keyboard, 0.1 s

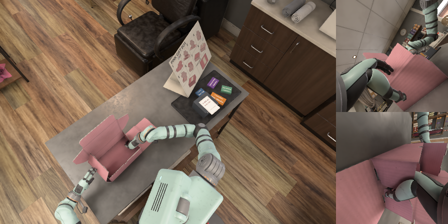R -172 1229 435, -39 78 48, -67 12 -74, 0, tips 13 35 104, 17 45 105, 1 43 104. L -340 1175 234, 38 54 75, -29 84 -46, 61, tips 12 -2 105, 17 -76 105, 3 -76 106. Base. Camera 1252, 4 89 46, 100 -4 0

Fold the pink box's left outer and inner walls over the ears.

L> d4 r4 w6 k1 j1
